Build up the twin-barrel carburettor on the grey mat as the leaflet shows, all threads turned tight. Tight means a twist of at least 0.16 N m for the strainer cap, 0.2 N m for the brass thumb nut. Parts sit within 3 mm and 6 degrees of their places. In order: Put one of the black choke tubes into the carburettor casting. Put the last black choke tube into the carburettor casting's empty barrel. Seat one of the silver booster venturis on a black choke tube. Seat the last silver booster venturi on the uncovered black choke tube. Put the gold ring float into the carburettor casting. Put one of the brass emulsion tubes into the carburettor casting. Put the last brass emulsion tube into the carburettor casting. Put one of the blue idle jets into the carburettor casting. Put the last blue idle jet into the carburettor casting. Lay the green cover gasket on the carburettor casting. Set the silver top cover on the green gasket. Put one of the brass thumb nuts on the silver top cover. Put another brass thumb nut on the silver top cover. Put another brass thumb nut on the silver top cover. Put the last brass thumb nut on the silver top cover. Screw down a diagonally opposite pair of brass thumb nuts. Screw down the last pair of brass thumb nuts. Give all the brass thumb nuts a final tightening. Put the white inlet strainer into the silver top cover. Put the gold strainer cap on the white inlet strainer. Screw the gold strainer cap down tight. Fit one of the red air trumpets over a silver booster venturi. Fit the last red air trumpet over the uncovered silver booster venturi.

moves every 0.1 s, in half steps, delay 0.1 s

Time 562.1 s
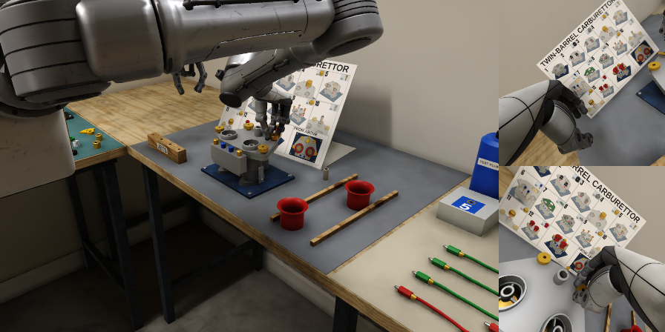C527 R511602500500600501567500574010t517538633i525559633m508570636r489545562e531518405 L452587553499600500418500442037t514476634i525423635m507422635r489457571e352494540

R510498490t505540478i497486493m499473487
Rt505539478i498491495m500473486r499502499 L503496494
Rt505538478 L504496493
Rt505538479
Rt505538479
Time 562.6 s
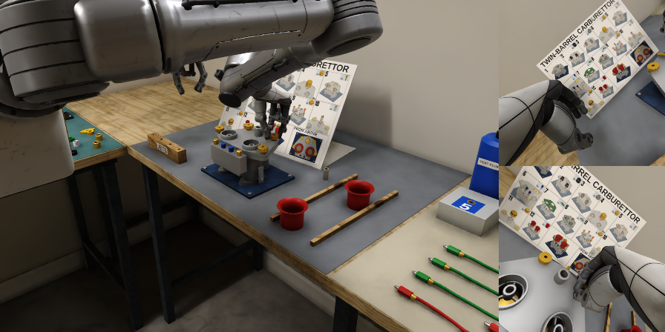C527 R511602499500600501567500575003t517540633i524548629m503571637r489547560e531518404 L452586553500600500418500442037t514476634i525423635m507422635r489457571e353494540

Rt504537479
Rt505540478i498495498m503469485
Rt502522491i499497499m502483493
Rt500499500i501500500m500499500
Ri501501500m499500500
R511500492500502500500i500502500
Rt500501499i500503500m500501499
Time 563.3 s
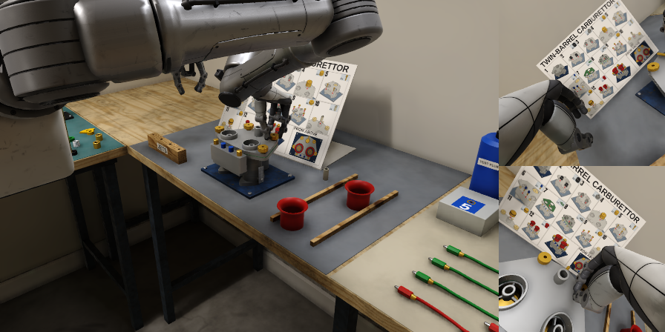C527 R511602499500600501567500574006t516537633i524548628m503572637r488547560e531518404 L452586553500600500418500442037t514476634i525423635m507422635r489457571e353494540

Rt500500499m500501499
Rt499496500i501508502m500504499
Rt499491501i503520506m501507499r500498505
R513488493499500499500t498489501i502531507m503508499r500499505
R516470493i502536508m504504499r500499506
